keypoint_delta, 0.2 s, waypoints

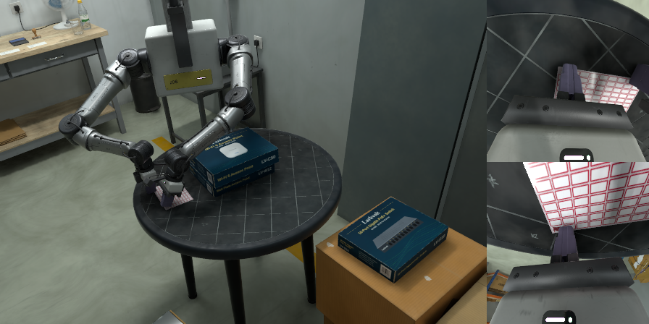R -458 972 1361, 0 100 0, 49 0 -87, 0. L -379 965 1258, -37 91 -21, -49 0 87, 0. Base. Camera 1724, -5 54 84, 100 9 0

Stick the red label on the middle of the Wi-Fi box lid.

R497504506500500499500500499 L501507501497500505502500497 B500500500
